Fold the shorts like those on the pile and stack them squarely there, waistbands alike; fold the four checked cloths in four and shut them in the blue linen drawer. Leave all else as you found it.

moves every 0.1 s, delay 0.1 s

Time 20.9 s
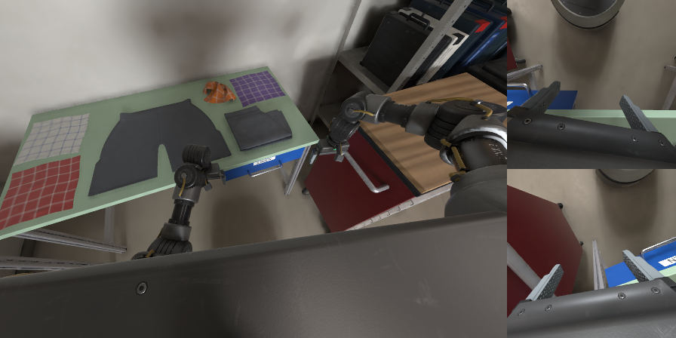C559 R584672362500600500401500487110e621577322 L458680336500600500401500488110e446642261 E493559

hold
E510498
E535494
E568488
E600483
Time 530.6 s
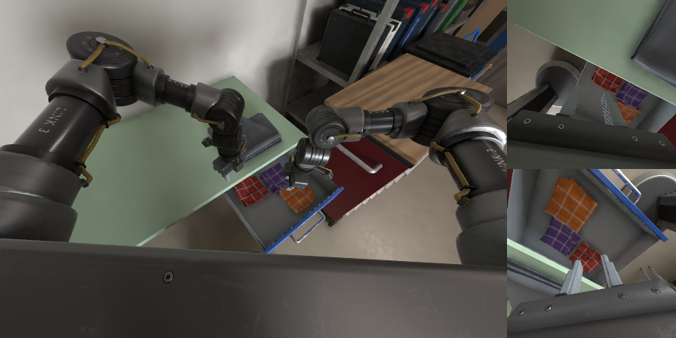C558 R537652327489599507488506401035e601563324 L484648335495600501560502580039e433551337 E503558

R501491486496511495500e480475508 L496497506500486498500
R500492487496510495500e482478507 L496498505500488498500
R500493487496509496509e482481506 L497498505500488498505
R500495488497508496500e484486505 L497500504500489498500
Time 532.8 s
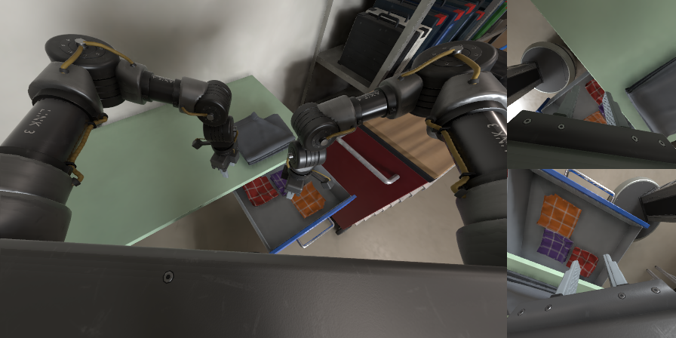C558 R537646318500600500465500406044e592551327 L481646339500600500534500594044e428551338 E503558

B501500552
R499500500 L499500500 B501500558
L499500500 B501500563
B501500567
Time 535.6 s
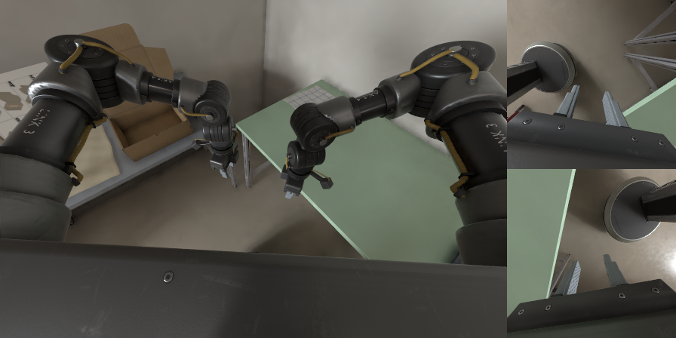C558 R537646318500600500465500406044e592551327 L481646339500600500533500594044e428552337 E503558

R501500500 B501498523
B501498517
R502500500 L502499500 B501498511
B502498504
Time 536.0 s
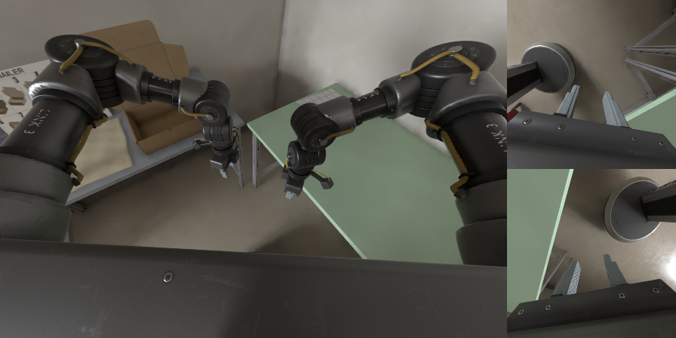C558 R537647318500600500465500406044e591551328 L481646339500600500534500594044e427552337 E503558

B507498500
B517498500
B528499505
B538499512
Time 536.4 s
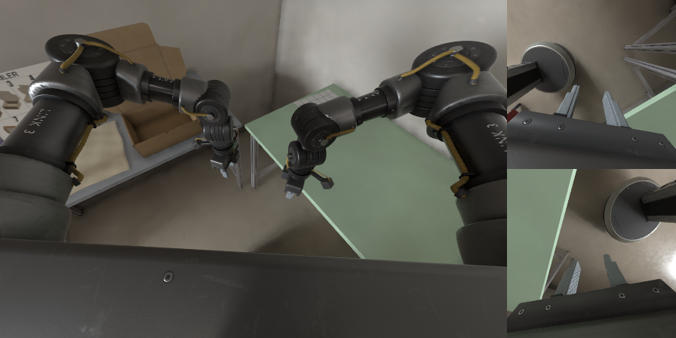C558 R538646319500600501465501406044e590551329 L481646340500600501534499594044e426552336 E503558

R499501504 B547500515
L498502502 B555501515
B560501513
B564501510
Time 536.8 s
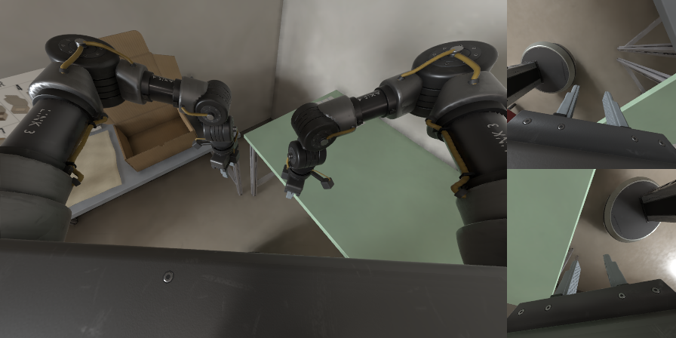C558 R538646319500600500465500406044e591551329 L481646339500600500534500594044e427552337 E503558

B566502509
B567502508
B566502505
B562502504
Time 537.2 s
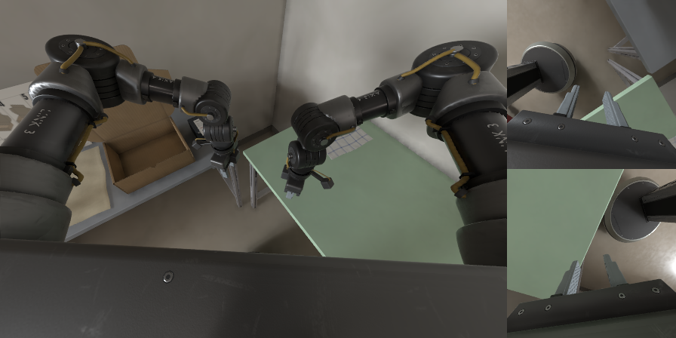C558 R537646318500600500465500406044e590551325 L481646339500600500534500594044e426552333 E503558

B557502503
B551502502
B542502500
B534502499
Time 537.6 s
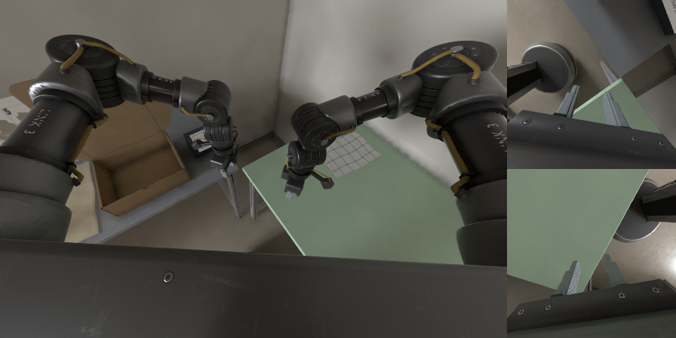C558 R537647318500600500465500406044e591551325 L481646339500600500534500594044e426552333 E503558

B523502498
B513502497
B506502493
B506502486
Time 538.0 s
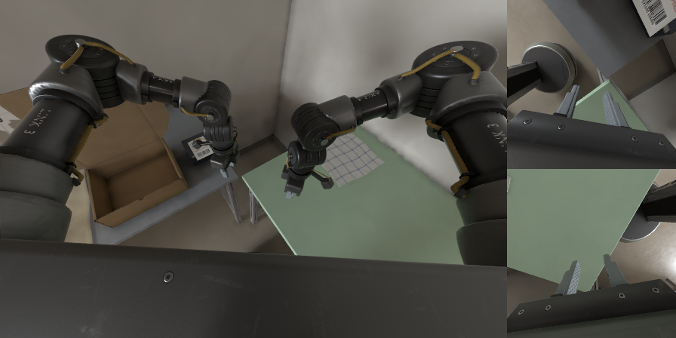C558 R538646318500600500465500406044e591551328 L481646339500600500534500594044e427552336 E503558

B511502475
R501501501 B518501462
L502502504 B525501448
B531500438
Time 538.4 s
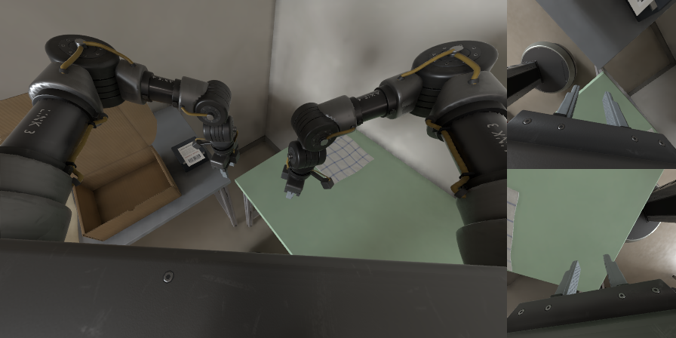C558 R538646319500600500465501406044e589551329 L481646339500600500534500594044e425552335 E503558

R502501501 B534500428
R502500499500501500500 L502499499 B537499420
B539498415
B541497412
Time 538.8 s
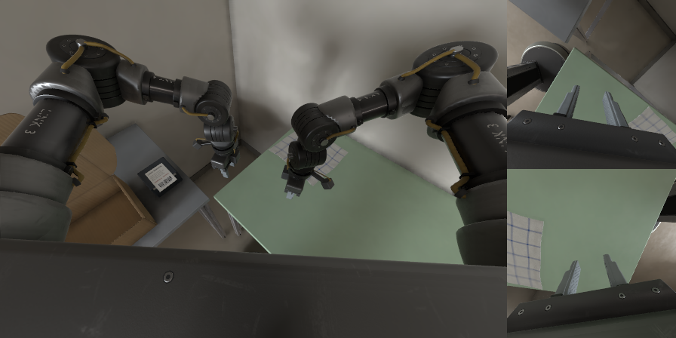C558 R538646318501600500465500406044e588551329 L482646339500600500534500594044e424552332 E503558

R501500501 B541497413
B539497419
B536497424
B532498433
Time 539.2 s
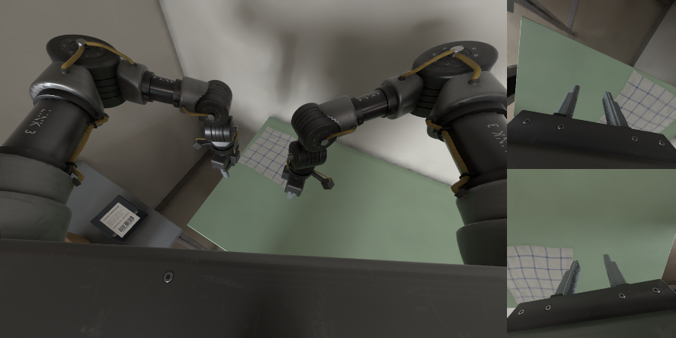C558 R538647318500600500465500406044e591551327 L482646338500600500534500594044e427552335 E503558

B528498441
B522498453
B516499466
R499500499 L499500499 B509499482
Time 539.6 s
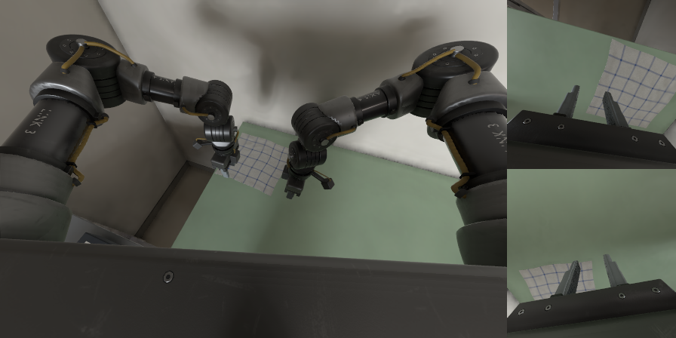C558 R538646318500600500465500406044e589551328 L482646339500600500534500594044e425552334 E503558

R498499498 L498499498
R497499498 L497499497
R498499499500499500500
L499500500
